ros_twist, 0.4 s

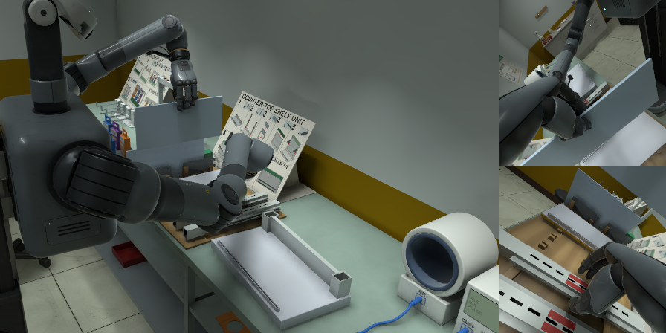R 546 201 55, -8 0 -100, -10 99 1, 45, tips 17 16 124, 26 77 125, 6 78 125, -15 78 121. L 478 392 316, 0 -1 -100, 7 100 -1, 0, tips 17 -37 123, 24 -53 125, 6 -52 124, -13 -50 121. Base. Camera -79 -957 764, 47 78 -41, 87 -50 5

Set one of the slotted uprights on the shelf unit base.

right_twist: {linear: {x: -0.002, y: -0.003, z: -0.006}, angular: {x: -0.01, y: 0.00, z: 0.00}}
right_gripper: {position: 0.045}
right_thumb: {thumb_x: 0.000, thumb_y: 0.000, thumb_z: 0.000}
right_index: {index_x: 0.000, index_y: 0.000, index_z: 0.000}
right_middle: {middle_x: 0.000, middle_y: 0.000, middle_z: 0.000}
right_ring: {ring_x: 0.000, ring_y: 0.000, ring_z: 0.000}
left_twist: {linear: {x: 0.000, y: 0.000, z: 0.000}, angular: {x: 0.00, y: 0.00, z: 0.00}}
left_gripper: {position: 0.000}
left_thumb: {thumb_x: 0.000, thumb_y: 0.000, thumb_z: 0.000}
left_index: {index_x: 0.000, index_y: 0.000, index_z: 0.000}
left_middle: {middle_x: 0.000, middle_y: 0.000, middle_z: 0.000}
left_ring: {ring_x: 0.000, ring_y: 0.000, ring_z: 0.000}
cmd_vel: {linear: {x: 0.000, y: 0.000}, angular: {z: 0.000}}
